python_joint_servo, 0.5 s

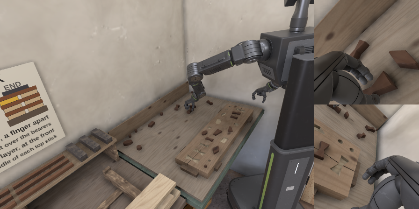R joints -27 11 -38 132 -13 -65 7, 269 -9 155, 4 2 -100, 86 50 4, 50, tips 13 8 104, 20 70 105, 5 71 106, -9 34 56, -18 33 50. L joints 53 58 -104 81 20 -50 118, 463 435 48, 0 0 -100, -68 -74 0, 25, tips 13 -21 105, 19 -58 106, 5 -60 105, -9 -34 56, -18 -33 50. Torso joints 905. Base. Camera -843 743 837, 88 -3 -47, -10 -99 -11
right.servo_j([-0.463, 0.188, -0.671, 2.301, -0.235, -1.135, 0.123])
right.gripper.move(0.050)
right.move_thumb(0.013, 0.008, 0.104)
right.move_index(0.020, 0.070, 0.105)
right.move_middle(0.005, 0.071, 0.106)
right.move_ring(-0.009, 0.034, 0.056)
right.move_little(-0.018, 0.033, 0.050)
left.servo_j([0.919, 1.011, -1.821, 1.420, 0.352, -0.870, 2.067])
left.gripper.move(0.025)
left.move_thumb(0.013, -0.021, 0.105)
left.move_index(0.019, -0.058, 0.106)
left.move_middle(0.005, -0.060, 0.105)
left.move_ring(-0.009, -0.034, 0.056)
left.move_little(-0.018, -0.033, 0.050)
torso.move(0.905)
base.move(0.000, 0.000, 0.000)

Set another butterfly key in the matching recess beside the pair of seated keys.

right.move_thumb(0.013, 0.008, 0.105)
right.move_index(0.020, 0.071, 0.105)
left.servo_j([0.899, 0.986, -1.818, 1.379, 0.342, -0.853, 2.080])
left.gripper.move(0.000)
left.move_thumb(0.013, -0.031, 0.105)
left.move_index(0.020, -0.047, 0.106)
left.move_middle(0.005, -0.049, 0.106)
left.move_ring(-0.009, -0.034, 0.055)
